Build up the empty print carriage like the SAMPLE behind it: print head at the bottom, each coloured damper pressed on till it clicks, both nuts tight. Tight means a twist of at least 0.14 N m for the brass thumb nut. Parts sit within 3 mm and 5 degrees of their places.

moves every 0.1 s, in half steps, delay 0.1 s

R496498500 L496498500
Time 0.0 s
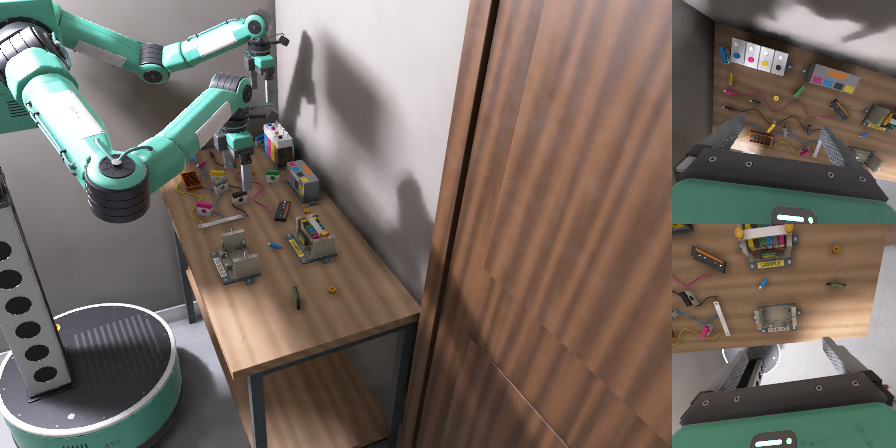C534 R445666541500600500549500413110e408622456 L445663666500600499549499413110e359645678

B500497499
B501490496
B502481492
R502500495 L502498495 B503471488
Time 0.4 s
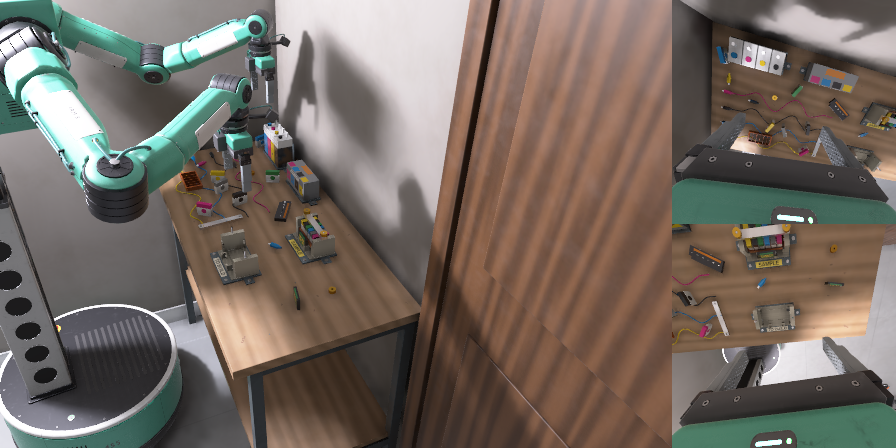C534 R446666537500600500548500412110e409621451 L447663663500600499548499413110e362645674

B504461484
B504452481
B504446478
B505441476
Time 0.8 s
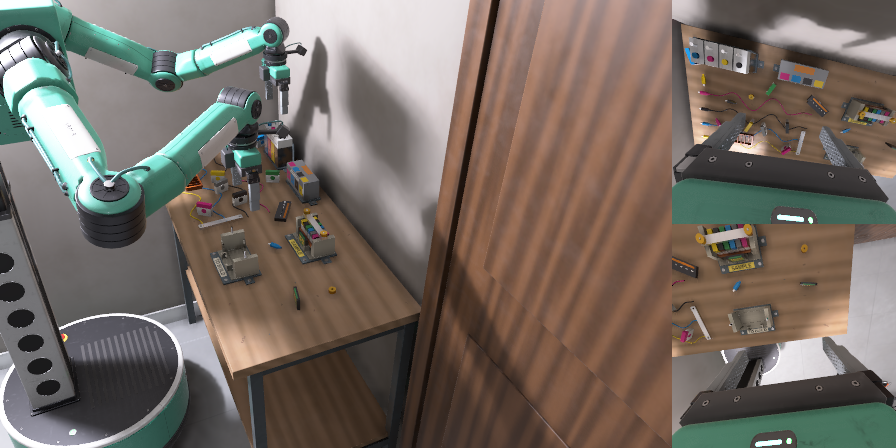C534 R456666514500600500543500410110e413621430 L463663639499600499544499410110e378645655

B505437473
B505434473
B505434473
B506434473
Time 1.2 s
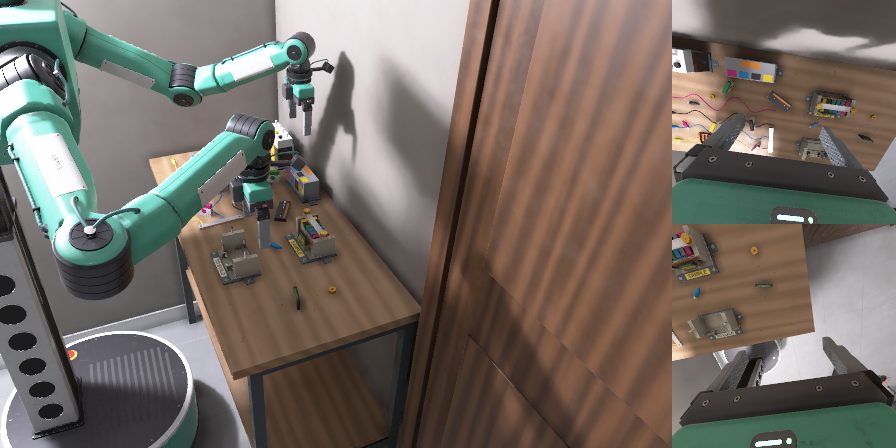C534 R465666479500600500536500407110e416621400 L482663603499600499537500407110e399645627

B505437473
B505441476
R496496505 B504447478
B504454481
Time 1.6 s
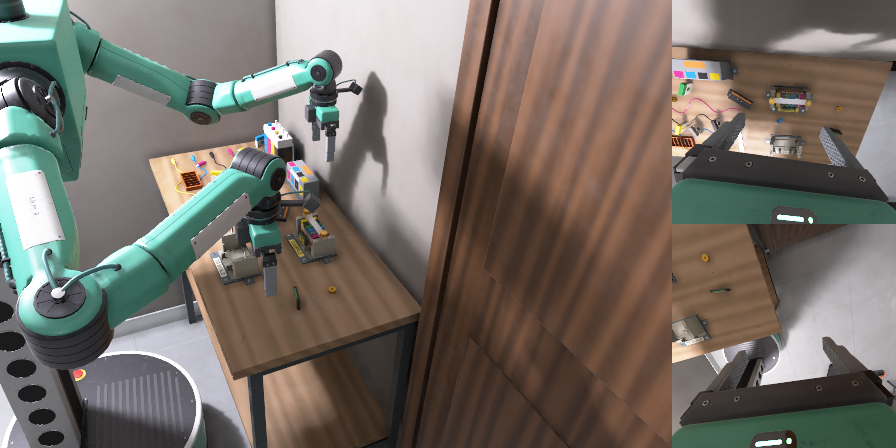C534 R472666447500600501530500405110e418622371 L498663569499600499530500405110e416645599

B503462484
B503470488
B502481492
B501492496
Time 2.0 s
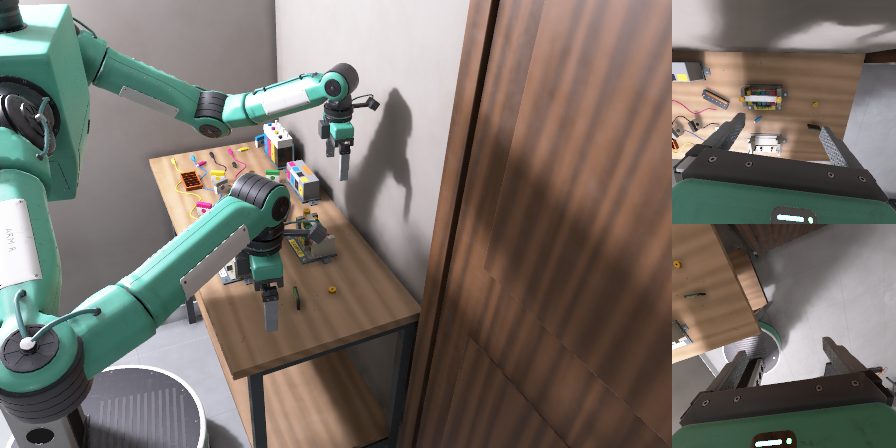C534 R475666429500600501526501403110e418622357 L505663551499600500526500404110e424645584

hold
hold
hold
hold
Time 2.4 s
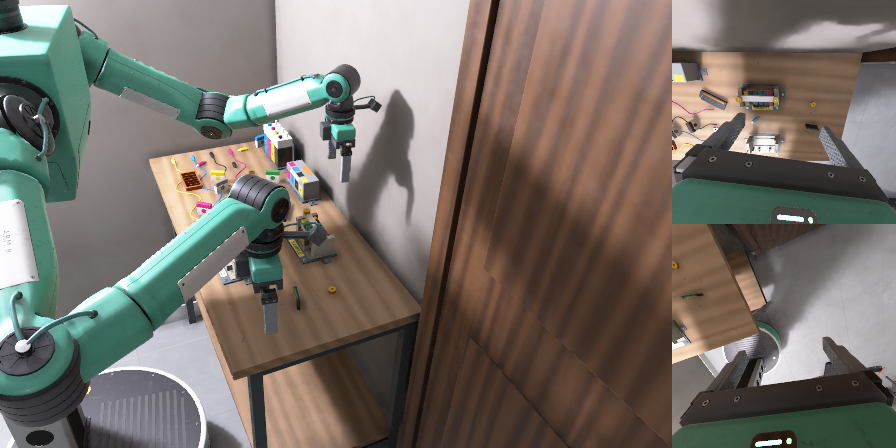C534 R474666430500600500526500403110e417622356 L505663552499600499526499404110e425645583

hold
hold
hold
hold
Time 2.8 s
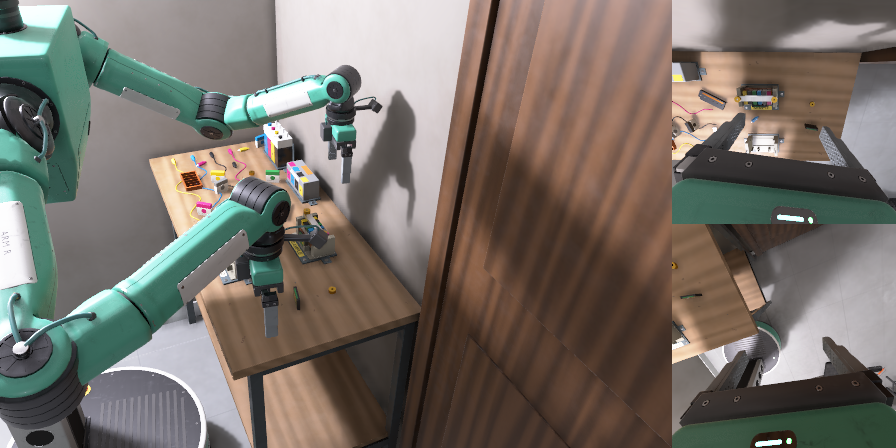C534 R474666429500600500526500403110e417622356 L505663550499600499526500403110e425645583

R496498502 L496498502
hold
hold
hold
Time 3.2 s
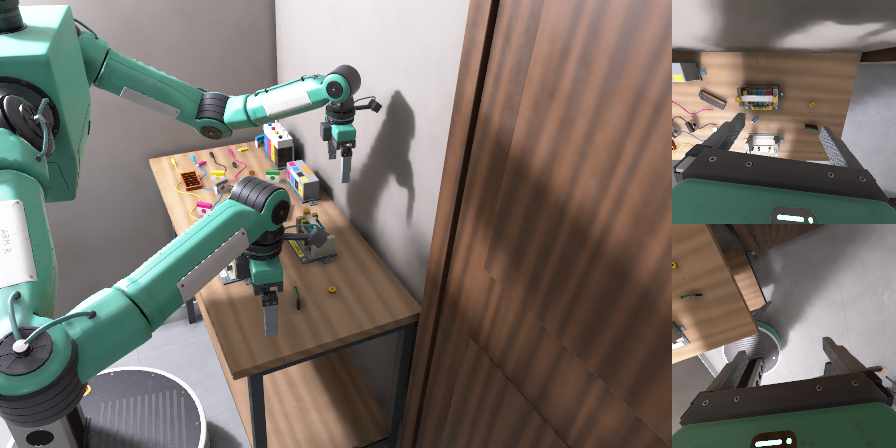C534 R474666429500600500526500403110e417622356 L505663550499600499526500404110e425645583

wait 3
L496498502
L495496503e502492508
hold
hold
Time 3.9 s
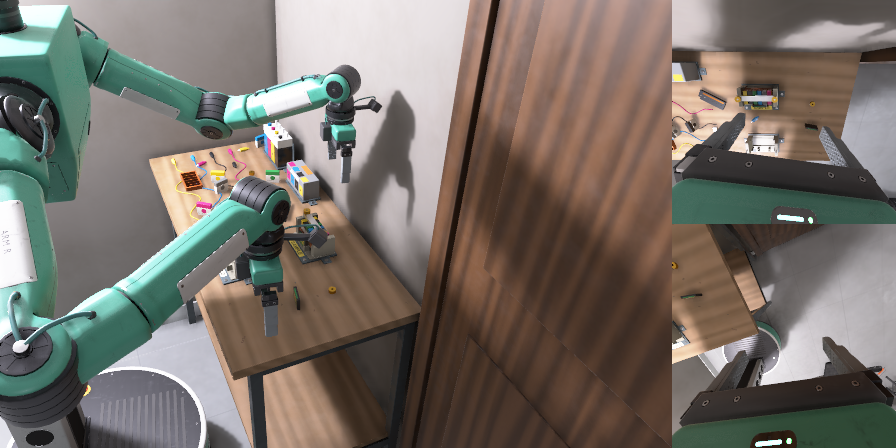C534 R474666429500600500526500403110e417621356 L505663551499600499526500403110e425644584

hold
hold
L492478506500496500460e507478521
L486458516501492497460e508464545
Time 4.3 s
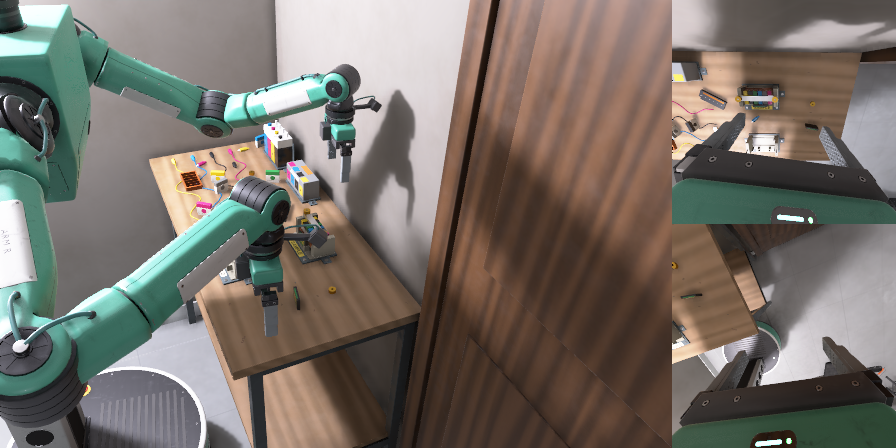C534 R474666429500600500526500403110e417622356 L504660551499600500528500404092e425643586

L471456540501478497460e496462574
L455468560500464500469e480472590
L445482576498456501500e466482595
L443490580498454501500e456492589
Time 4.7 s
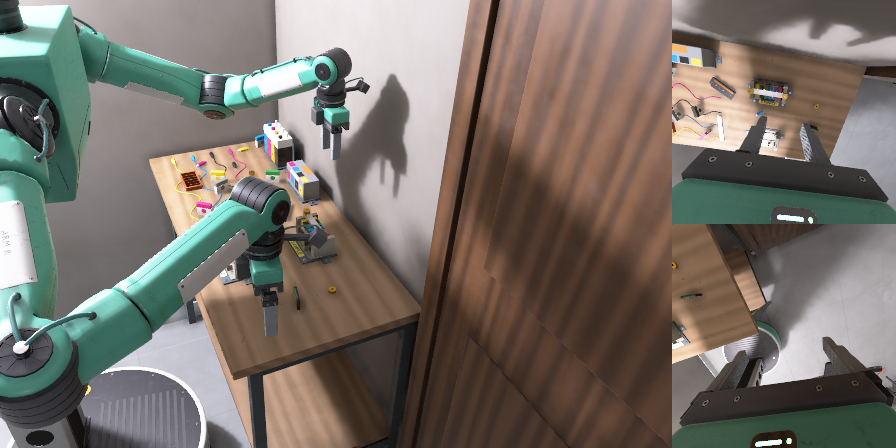C534 R474666429500600500526500403110e417622356 L497655562500600500547500412050e421637603

L437496586500450500500e447498587
L432498590500446500500e438494592
L431498596500442500500e431478600
L431498596498444501500e427462602
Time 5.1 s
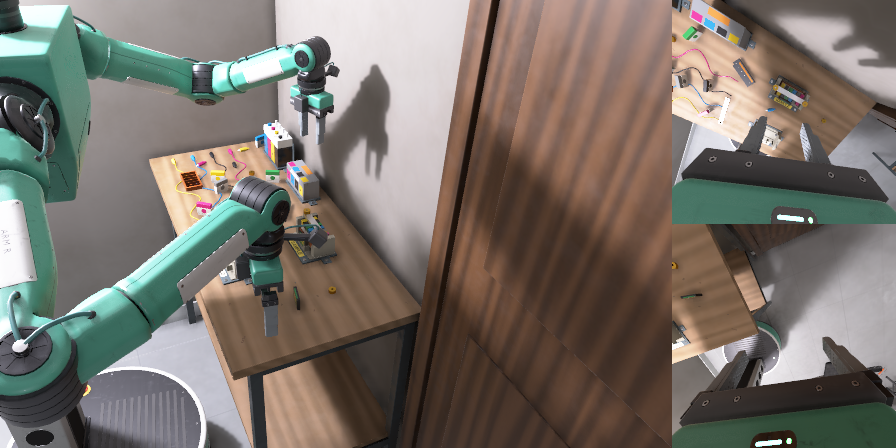C534 R474666429500600500526500403110e417621356 L484655580500600500577500436050e409635623

L435498591498448501500e426452596
L442498578498454501500e433444583
L453498566500460500500e443444567
L459498556500466500500e450452551
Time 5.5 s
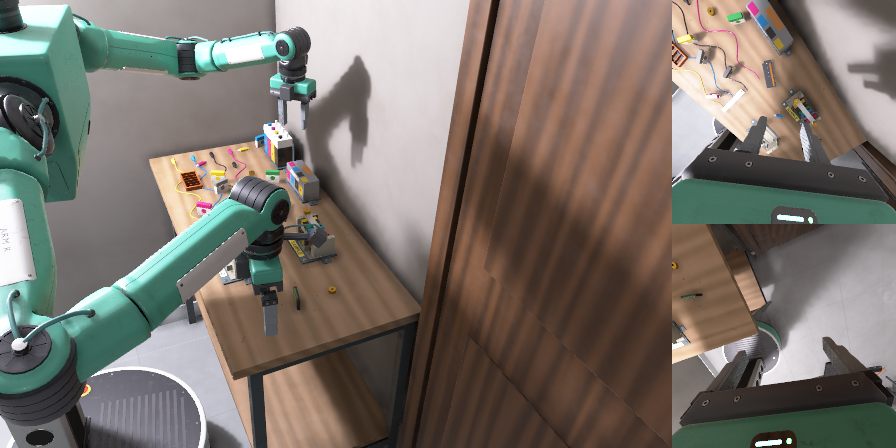C534 R474666429500600500526500403110e417622356 L473655597500600500594500465050e394625641

L462500552500470500500e453470539
L463500549500472500500e455486531
L466504543500474500500
L473504535500480500500
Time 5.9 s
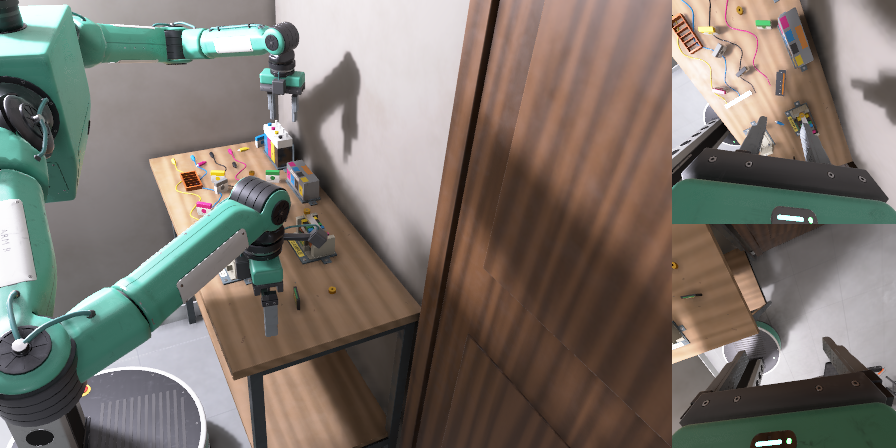C534 R474666429500600500526500403110e417622356 L466656607500600500599500486050e384620649

L485504519500488500500
hold
L498500501500500500500
hold
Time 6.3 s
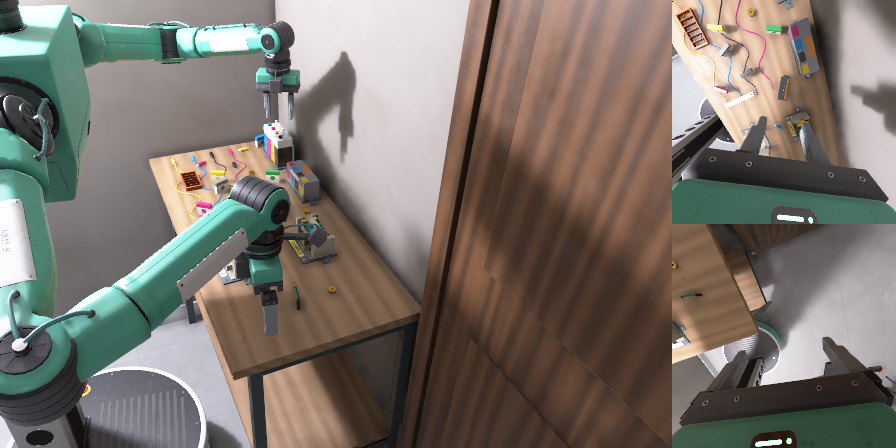C534 R474666429500600500526500403110e417622356 L464656609500600500600500491050e382621650

hold
R496502502 L496502500
R497510499e504516503 L497510499e504512498
R497522499e504528503 L498522501e504524498
R497530499e504540503 L498532501e504536498
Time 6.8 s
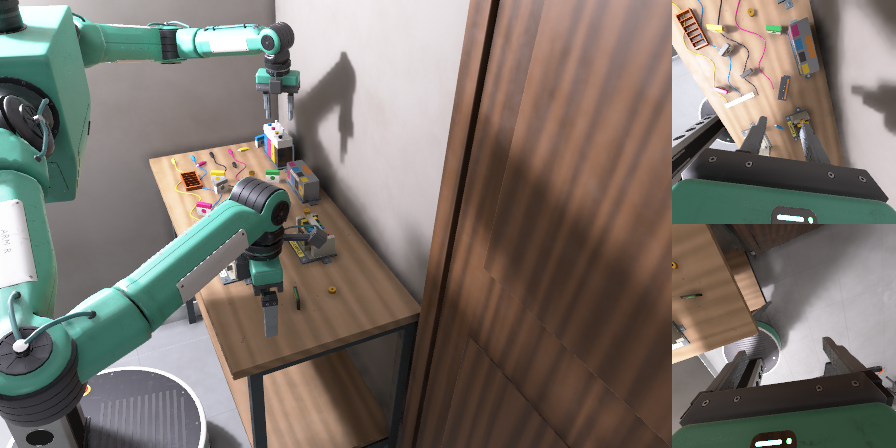C534 R474668429500600500526500403110e417624356 L464658609500600500600500491050e382623650

R498538501e505546504 L498538501e504542498
R498546501e502552504 L497546499e504548498
R498552501e502552504 L497552499e501550497
R497552499e502550504 L497552499e501548497
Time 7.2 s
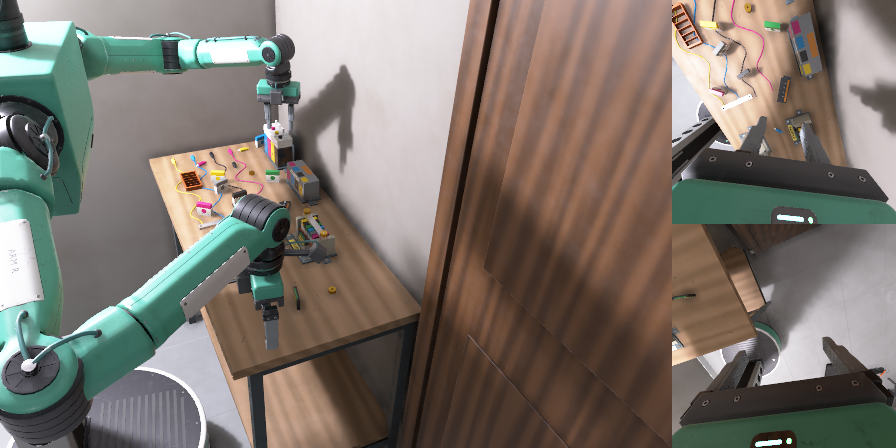C534 R474677429500600500526500403110e417633356 L464667609500600500600500491050e382632650

R497546499e502548504 L498544501e502544499
R497542499e504546503 L498540501e504544498
R496540500e504548503 L498540501e504544498
R496542500e504550503 L497544499e504546498
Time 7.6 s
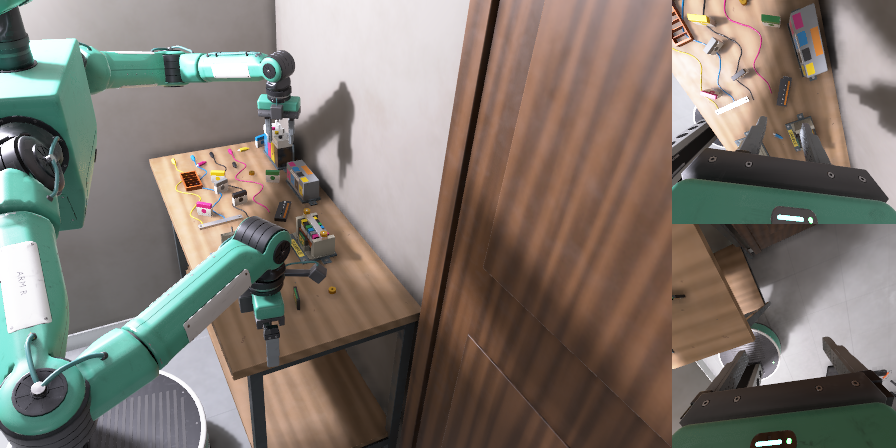C534 R474687429500600500526500403110e417642356 L464677609500600500600500491050e382642650

R498544501e504552503 L497544499e502546499
R498544501e504550503 L498544501e502546499
R497544499e502550504 L498544501e502546499
R497542499e502548504 L498542501e504546498
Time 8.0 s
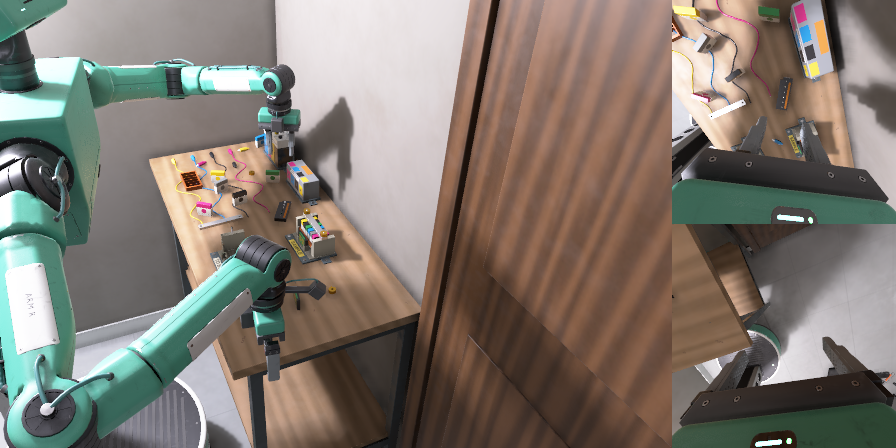C534 R474697430500600500526500403110e417652356 L464687609500600500600500491050e382651650

R498538501e504548503 L497538499e504544498
R498540501e504548503 L497540499e504544498
R497542499e504548503 L498544501e502544499
R497544499e502550504 L498546501e502548499
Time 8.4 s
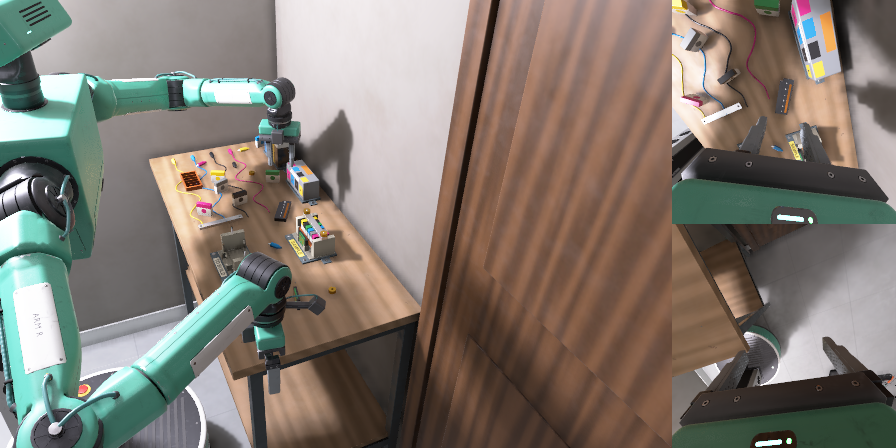C534 R474705429500600500526500403110e417661356 L464696609500600500600500491050e382660650

R498544501e504550503 L498542501e502546499
R498544501e504550503 L497542499e502546499
R497546499e502550504 L497546499e502548499
R497540499e502548504 L497542499e502546499
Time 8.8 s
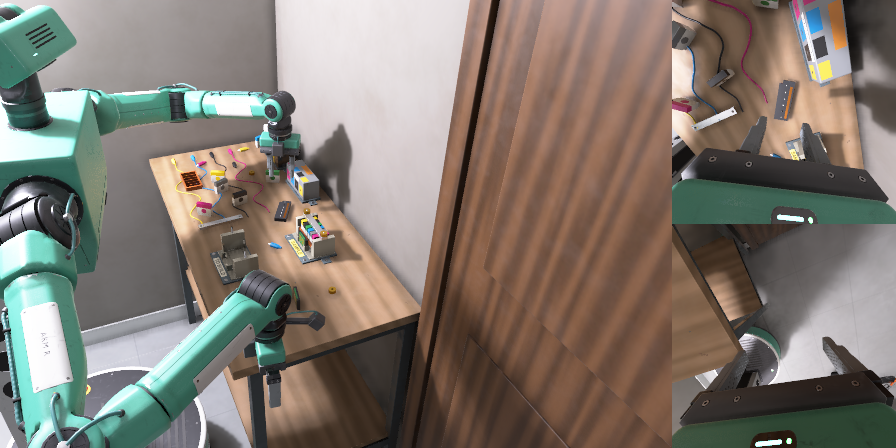C534 R474715429500600500526500403110e417671356 L464705609500600500600500491050e382670650

R498542501e504548503 L498542501e502544499
R498542501e504548503 L498542501e502546499
R497544499e502550504 L498544501e502548499
R497538499e502548504 L497540499e504544498
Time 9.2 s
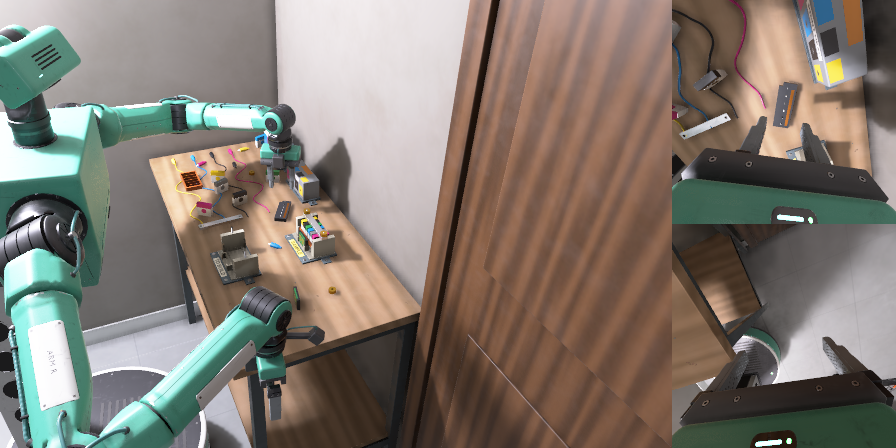C534 R474724429500600500526500403110e417680356 L464715609500600500600500491050e382679650

R498532501e504544503 L497532499e504540498
R498522501e506536503 L498522501e504532500
R498512501e504524503 L498512501e504518500
hold
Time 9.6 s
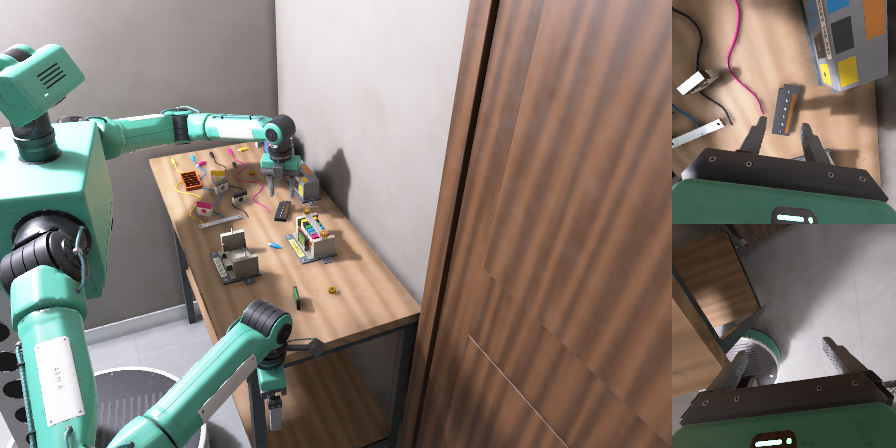C534 R474731429500600500526500403110e417687356 L464721609500600500600500491050e382685650

hold
hold
hold
hold
hold
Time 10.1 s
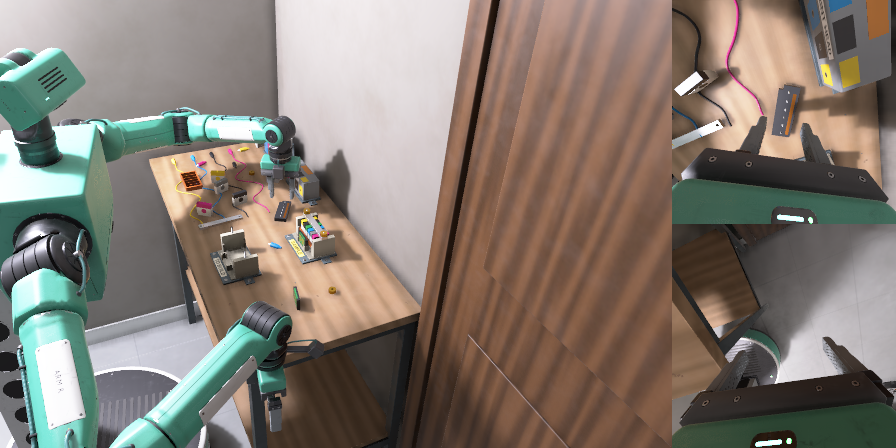C534 R474731430500600500526500403110e417687356 L464721609500600500600500491050e382685650

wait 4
L499500498
hold
hold
L498498501
hold
L498500501
L498516501
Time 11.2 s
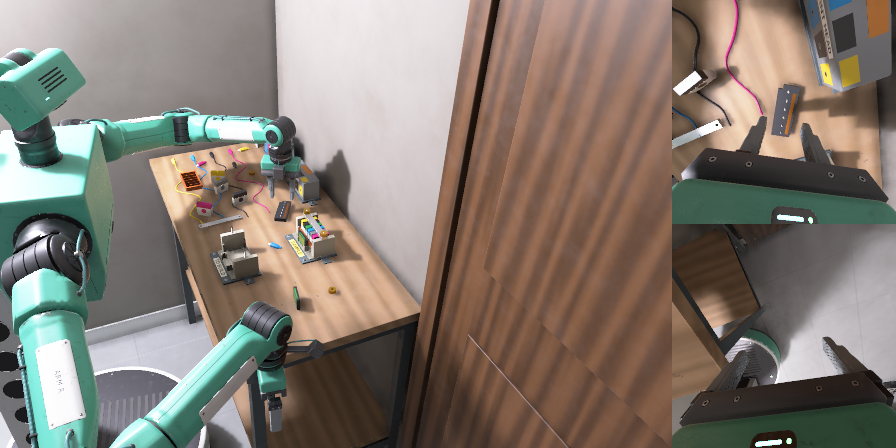C534 R474731430500600500526500403110e417687356 L464721609500600500600500491050e382685650

L499532503
L499542503
L498544501
L497542499
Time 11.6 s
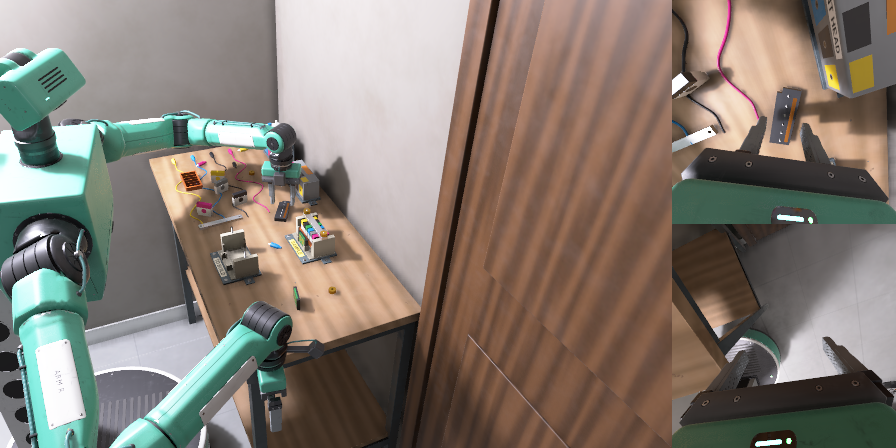C534 R474731430500600500526500403110e417687356 L465729609500600500600500491050e381689649

R497498499 L497532499
L497518499
hold
hold
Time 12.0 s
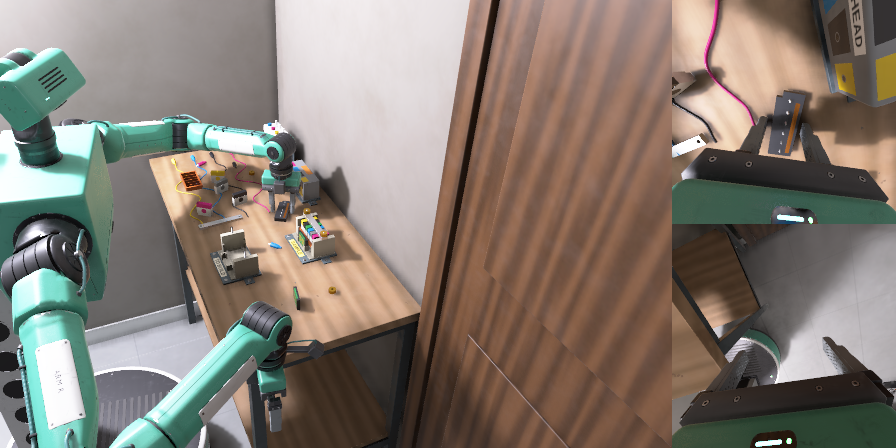C534 R474731429500600500526500403110e417687356 L464734609500600500600500491050e380690649

hold
L498498501500500500460
L498498501500500500460
L498498501500500500460
hold
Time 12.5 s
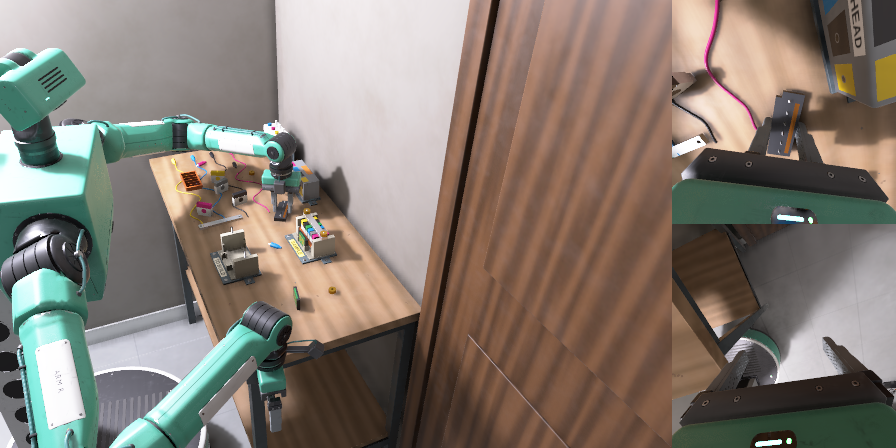C534 R474731429500600500526500403110e417687356 L464734609500600500600500491035e380690649

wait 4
L499472498
L499442498
L499408498
L497390495500506500500e520444508
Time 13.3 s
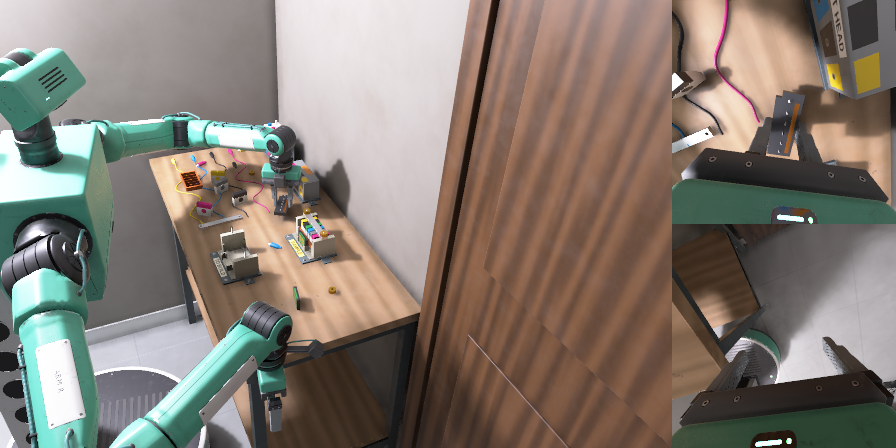C534 R474731429500600500526500403110e417687356 L465724609500600500600500491035e382687649

L490386473500530500500e522418511
L481400451500556500500e523420506
L472436431498580501500e518432504
L469470419498594501500e522460495
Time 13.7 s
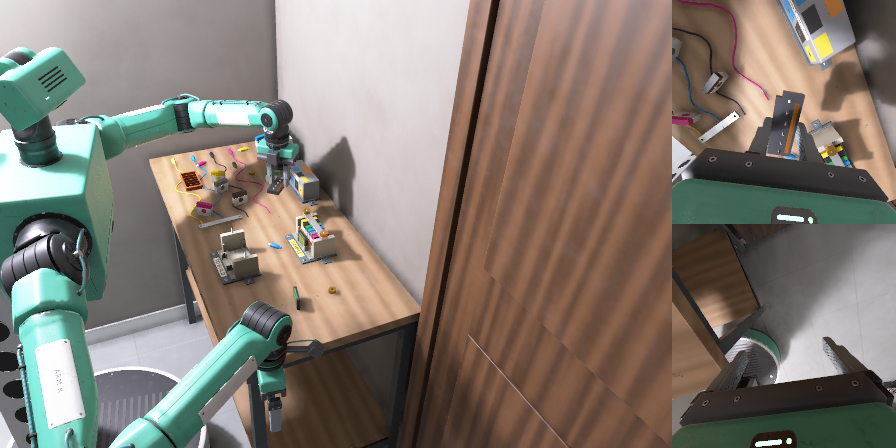C534 R474731429500600500526500403110e417687356 L461704600500600500590500456035e386671651

L468492415501598502500e527488488
L468498413500600500500e530498484
L466500414498600501500
L466498414498600501500e534486482
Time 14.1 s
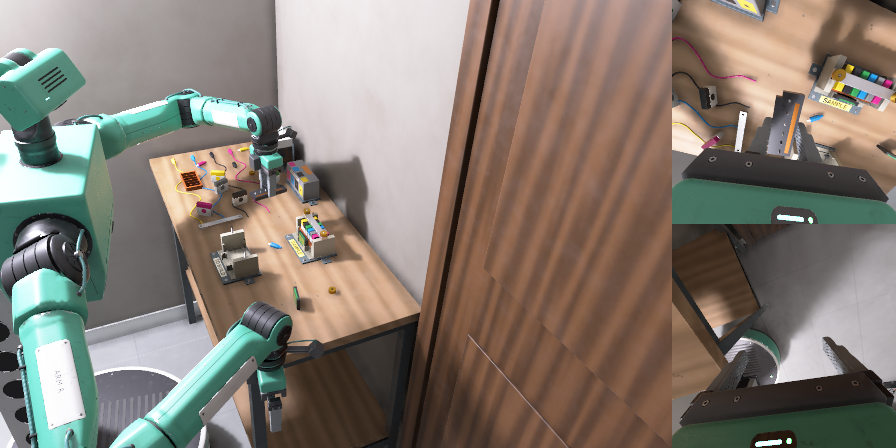C534 R474731429500600500526500403110e417687356 L455703583500600500539500408035e391669648

L468498413500600500500e541478476
L468498415500600500500e544488472
L468498415500600500500e547502468
L468498415500600500500e552504461
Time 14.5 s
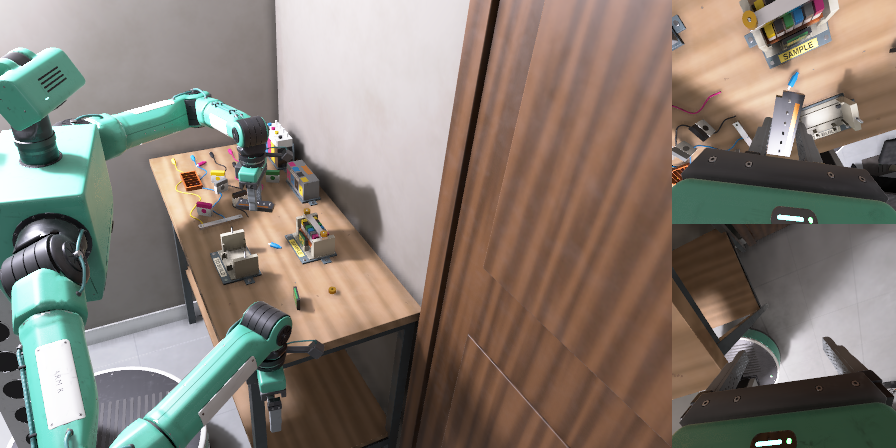C534 R474731429500600500526500403110e417686356 L448703565500600500468500405035e400667643

L469502419500594500500e548502463
L470506426500588500500
L472518434500578500500
L477534444500566500500
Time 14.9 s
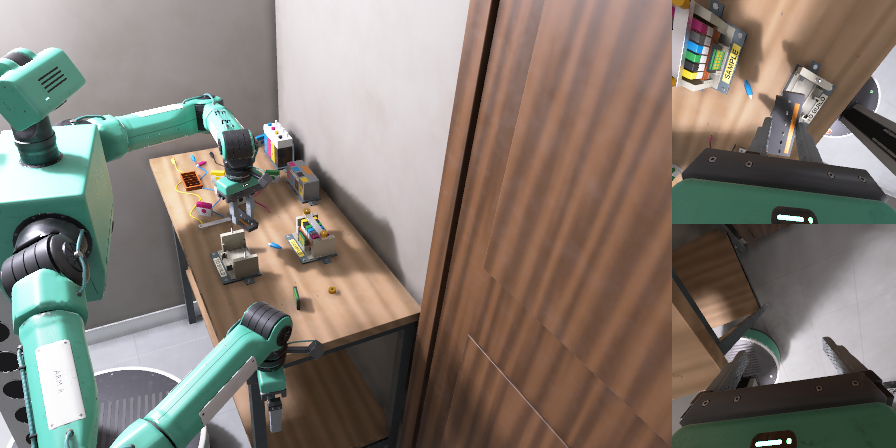C534 R474731429500600500526500403110e417687356 L442705549500600500418500443035e409668635

R498498501 L486542469500540500500
L492542489
L496526502
hold
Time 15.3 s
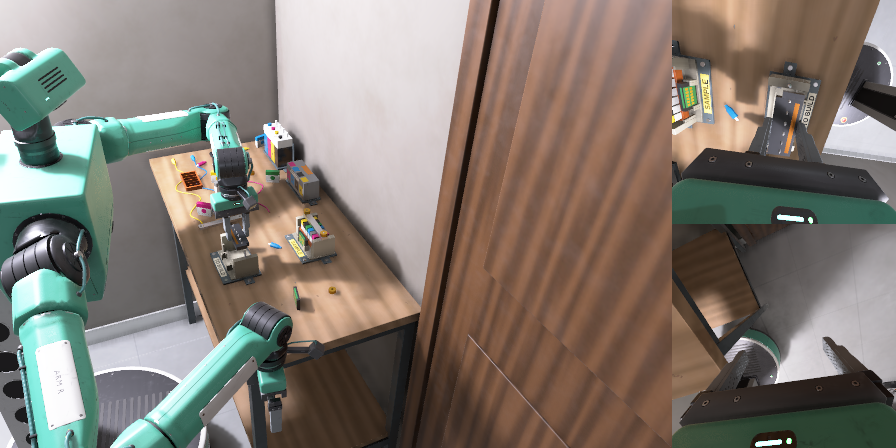C534 R474731429500600500526500403110e417687356 L440713545500600500409500458035e411673632

L498500501
hold
L498500501
L499502507
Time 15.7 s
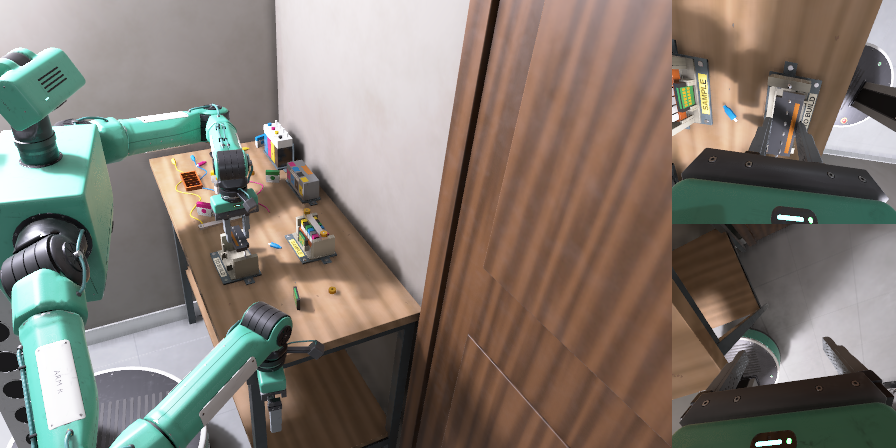C534 R474731429500600500526500403110e417687356 L441714545500600500409500458035e411673632

L498506510
L498518508498498501500
L497530504
L496544502500500500500
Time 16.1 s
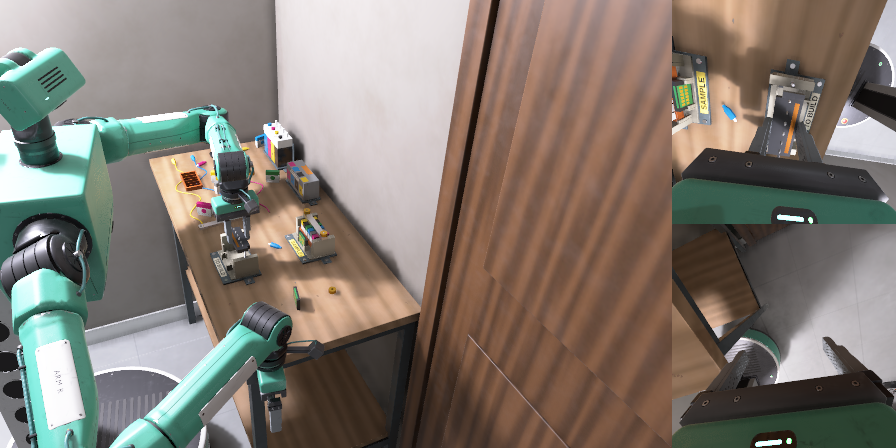C534 R474731429500600500526500403110e417687356 L441717546499600500410499457035e410675633

L498550501
L496546502
L496536502
L496520502
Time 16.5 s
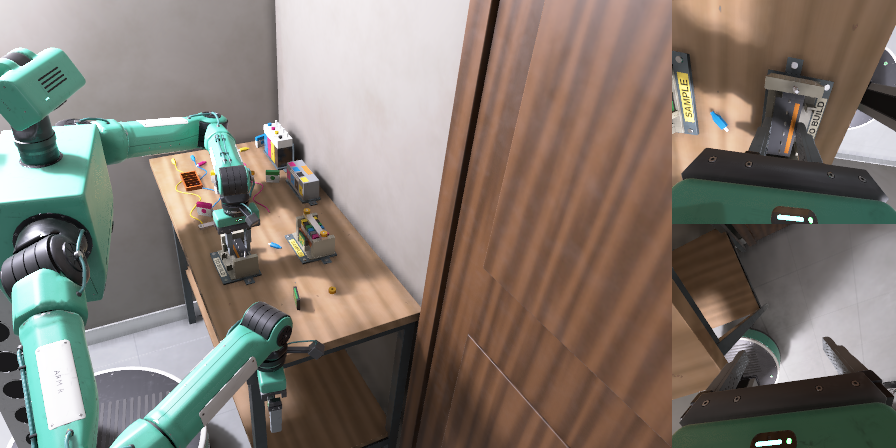C534 R474731429500600500526500403110e417687356 L441727546499600500410499457035e408680633

L498508501
hold
L498498501
hold
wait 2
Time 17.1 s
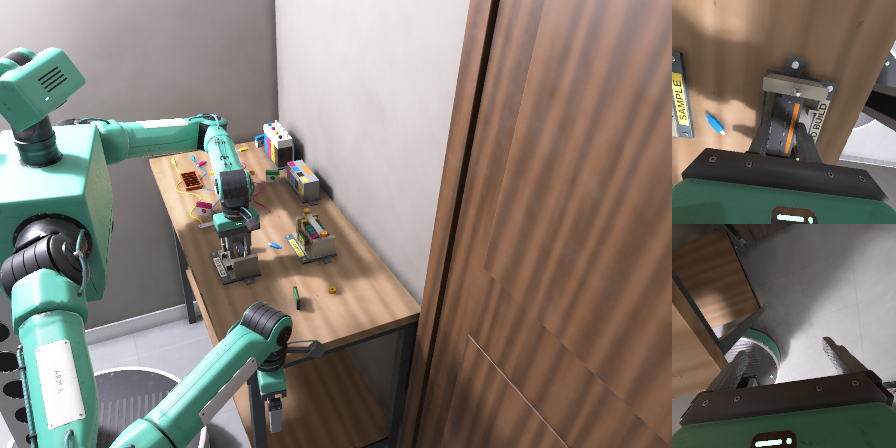C534 R474731429500600500526500403110e417687356 L441728546500600500410500457035e408681633

L496496502
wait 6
L500500500
hold
L499504498
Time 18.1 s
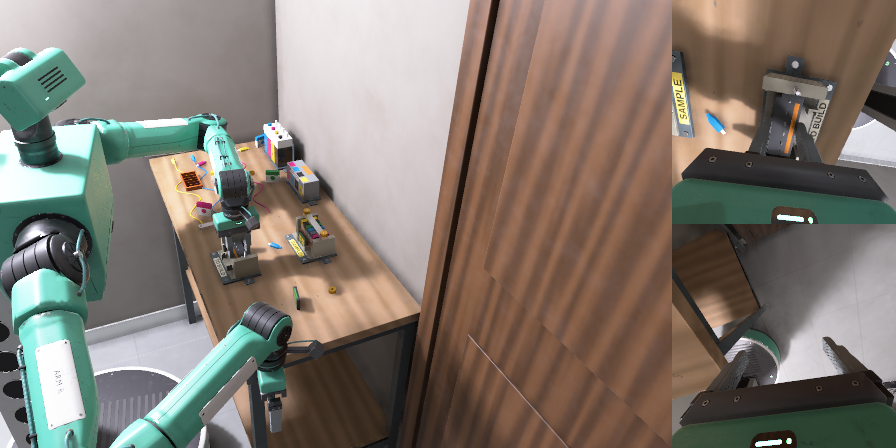C534 R474731429500600500526500403110e417687356 L441728546500600500410500457035e408681633

L497508499
L498510501
L498508501
L498506501
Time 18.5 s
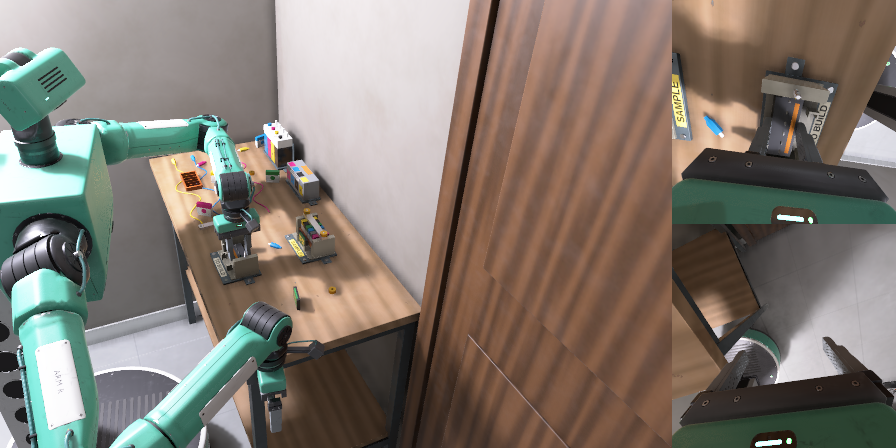C534 R474731429500600500526500403110e417687356 L441730546500600500409499458035e408682633

L498506501
L498506501
L498506501
hold
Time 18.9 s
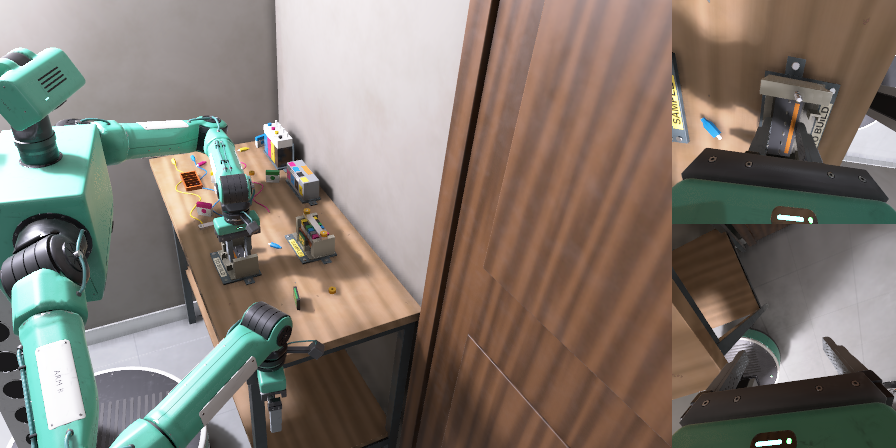C534 R474731429500600500526500403110e417687356 L441731546500600500410500457035e408683633

hold
L498498501
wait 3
L498498501500500500512
hold
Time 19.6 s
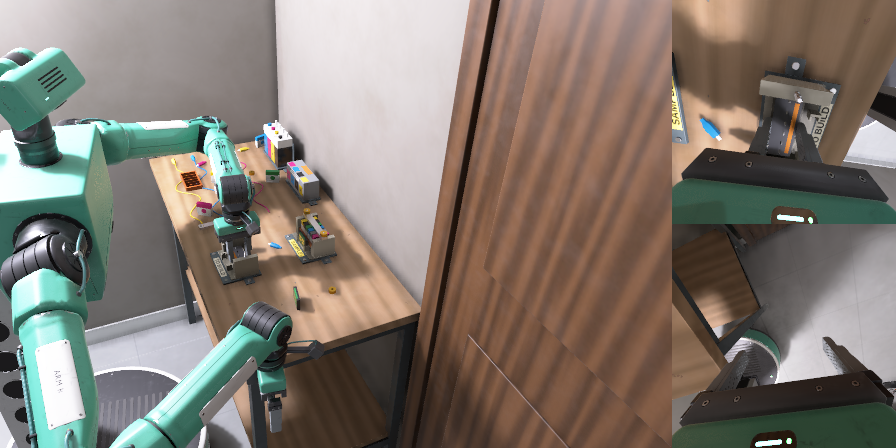C534 R474731429500600500526500403110e417687356 L441731546499600500409499457036e408683633

hold
hold
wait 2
L498472501500500500512
L500442500
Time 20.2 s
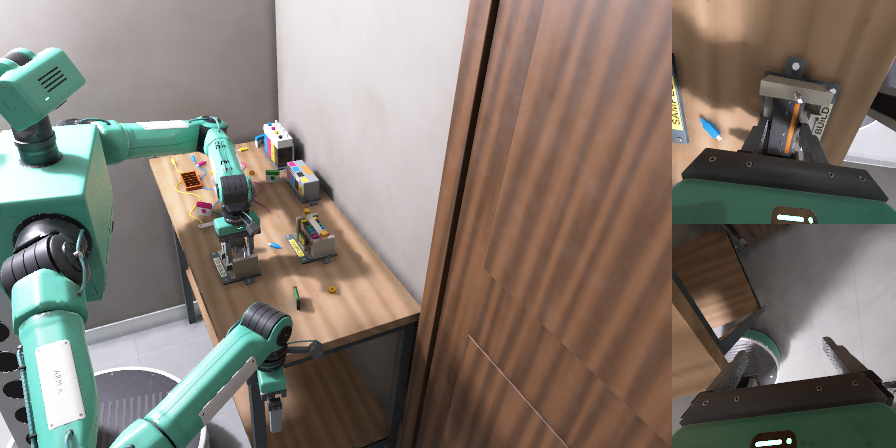C534 R474731429500600500526500403110e417687356 L441730546499600500410499457059e408682633

L498412501
L493402508
L480418535
L464448564
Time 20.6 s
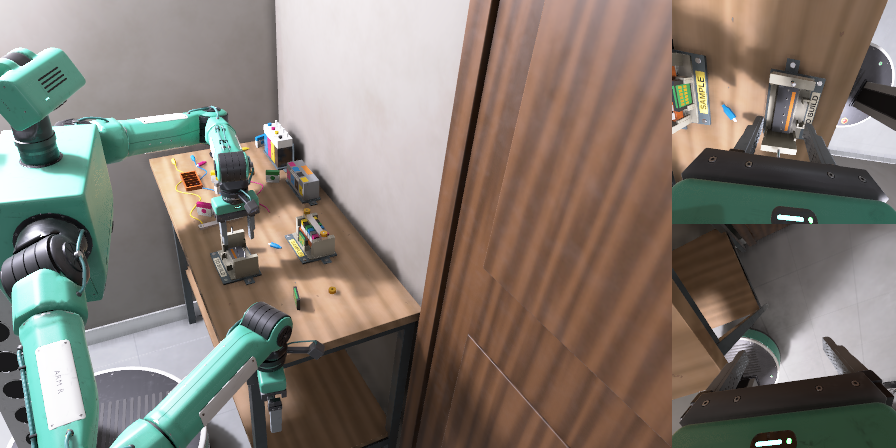C534 R474731429500600500526500403110e417687356 L440712548500600500409500458059e408673635

L453474586
L449488592
L445498597500500500500
L443500605e371486568
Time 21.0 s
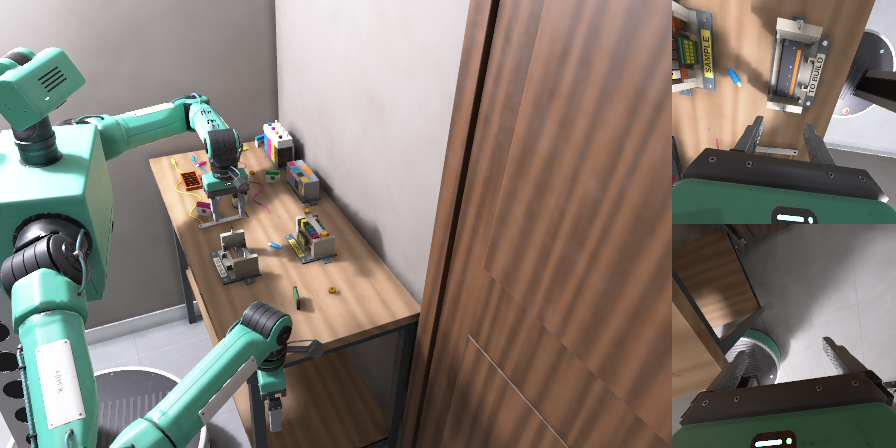C534 R474731429500600500526500403110e417687356 L430709567500600500409500458059e389670649

L437500612e355482563
L437498612e352480549
L437498612e344478539
L439498611503502501500e345474528
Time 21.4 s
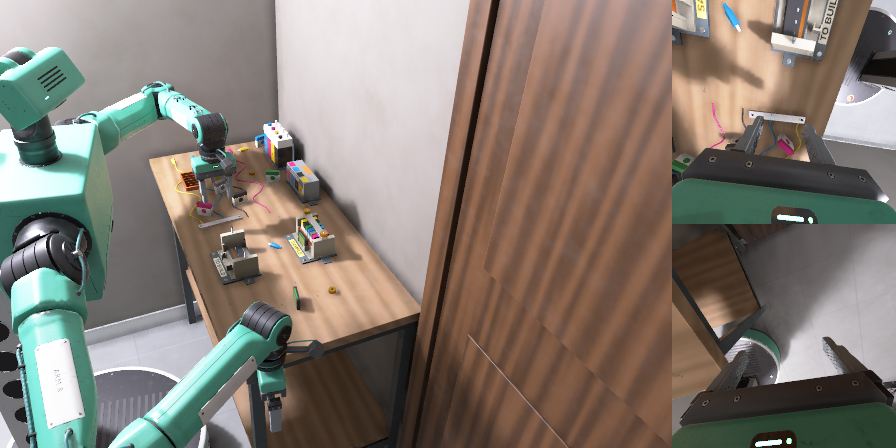C534 R474731429500600500526500403110e417687356 L418709590500600499409500458059e358666661

L439498611e347476511
L438498610
L437500612
L439500611
